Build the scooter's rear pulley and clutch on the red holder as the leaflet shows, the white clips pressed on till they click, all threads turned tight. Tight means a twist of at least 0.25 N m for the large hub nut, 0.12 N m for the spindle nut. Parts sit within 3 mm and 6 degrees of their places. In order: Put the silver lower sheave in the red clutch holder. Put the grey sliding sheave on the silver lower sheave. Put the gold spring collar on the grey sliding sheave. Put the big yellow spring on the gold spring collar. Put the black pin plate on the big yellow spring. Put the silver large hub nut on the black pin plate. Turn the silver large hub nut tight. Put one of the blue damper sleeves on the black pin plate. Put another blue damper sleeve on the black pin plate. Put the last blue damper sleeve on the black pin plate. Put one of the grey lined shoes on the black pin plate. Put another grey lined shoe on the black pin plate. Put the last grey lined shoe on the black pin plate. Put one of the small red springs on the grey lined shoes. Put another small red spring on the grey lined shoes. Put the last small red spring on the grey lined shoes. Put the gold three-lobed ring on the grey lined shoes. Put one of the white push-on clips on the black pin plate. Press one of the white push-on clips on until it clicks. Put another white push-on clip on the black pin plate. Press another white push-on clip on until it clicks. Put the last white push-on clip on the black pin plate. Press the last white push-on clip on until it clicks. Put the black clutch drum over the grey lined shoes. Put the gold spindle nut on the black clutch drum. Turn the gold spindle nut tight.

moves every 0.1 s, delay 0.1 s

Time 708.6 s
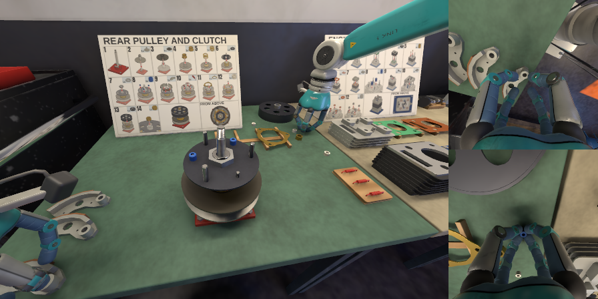C538 R568564364500600500583500444009t500489624i512500624m500511624r490500624e597479306 L440556263500600500598500480025t500519623i520500623m500480623r481500623e393449274 E491538

Rm500492496r508500496
Rt500505498
Rm500493497
hold
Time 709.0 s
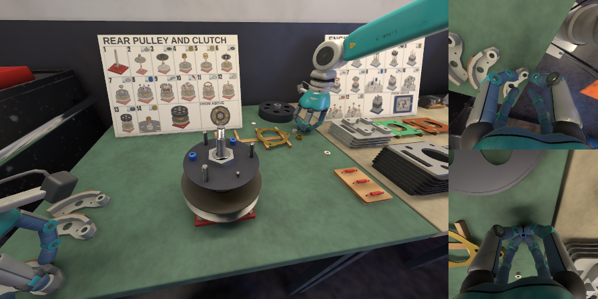C538 R568565364500600500583500444007t500489622i511500622m500510623r490500623e597479306 L440556263500600500598500480025t500519623i520500623m500480623r481500623e393449274 E491538

hold
R501495499
R500488498
R497479496500499500500
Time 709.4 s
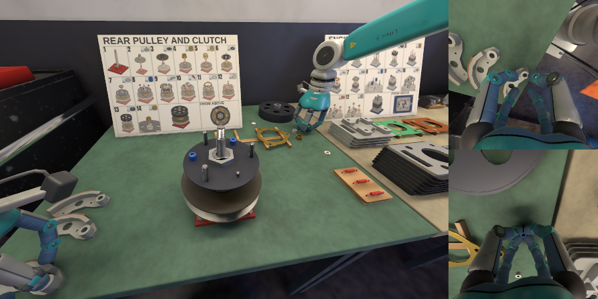C538 R568564364500600500583500444007t500489623i511500622m500510623r490500623e597479306 L440556263500600500598500480025t500519623i520500623m500480623r481500623e393449274 E491538

R493474490
R484474480500498500500e510476498
R476477470500497500500
R470479463500496500500
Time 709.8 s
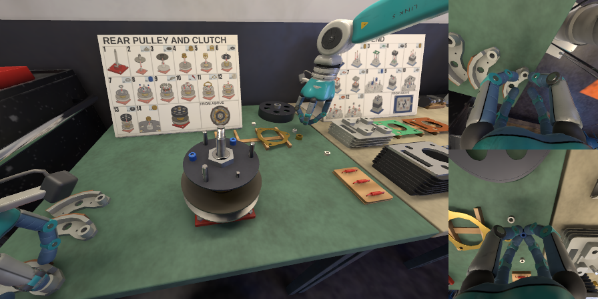C538 R565554360500600500584500445007t500489623i511500622m500510623r490500623e601470305 L440556263500600500598500480025t500519623i520500623m500480623r481500623e393449274 E491538

R468481461499495500500
R468483461499494500500
R468483461500494500500
R468482461500494500500
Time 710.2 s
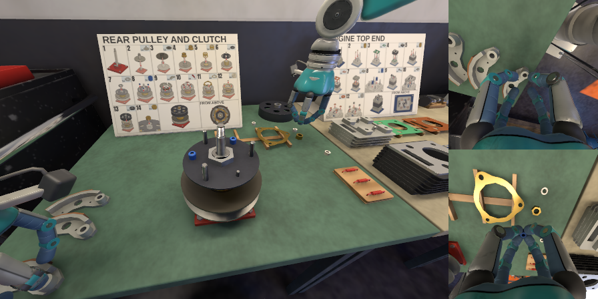C538 R551546343500600500588500452007t500489623i511500622m500510623r490500623e603462304 L440555263500600500598500480025t500519623i520500623m500480623r481500623e393448274 E491538

R468482461499494500500
R467482461499494500500
R467483461500494500500e485487505
R468483461500494500500e481488506
